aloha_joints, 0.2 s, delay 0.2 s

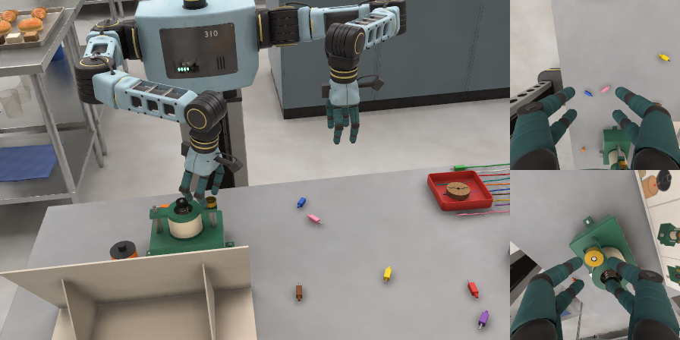R joints 94 4 -94 63 -85 98 -91, 511 -12 164, -9 -15 -99, 86 -51 0, 33, tips 19 -24 131, 19 25 131, -19 24 131, -19 -24 131. L joints 114 75 -101 114 -80 98 39, 414 326 236, 0 0 -100, 100 0 0, 54, tips 19 35 131, 19 -35 131, -19 -35 131, -19 34 131. Torso joints 686. Base. Camera 1477 76 885, -82 3 -57, 8 99 -6
[1.991, 1.312, -1.769, 1.998, -1.388, 1.714, 0.688, 0.48, 0.019, 0.035, 0.131, 0.019, -0.035, 0.131, -0.019, -0.035, 0.131, -0.019, 0.034, 0.131, 1.634, 0.067, -1.644, 1.097, -1.488, 1.706, -1.585, 0.29, 0.019, -0.024, 0.131, 0.019, 0.025, 0.131, -0.019, 0.024, 0.131, -0.019, -0.024, 0.131, 0.686, 0.000, 0.000, 0.000]

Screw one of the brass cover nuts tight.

[1.990, 1.312, -1.769, 1.998, -1.388, 1.714, 0.688, 0.49, 0.019, 0.035, 0.131, 0.019, -0.035, 0.131, -0.019, -0.035, 0.131, -0.019, 0.035, 0.131, 1.634, 0.096, -1.677, 1.189, -1.590, 1.628, -2.300, 0.29, 0.019, -0.024, 0.131, 0.019, 0.024, 0.131, -0.019, 0.025, 0.131, -0.019, -0.024, 0.131, 0.686, 0.000, 0.000, 0.000]
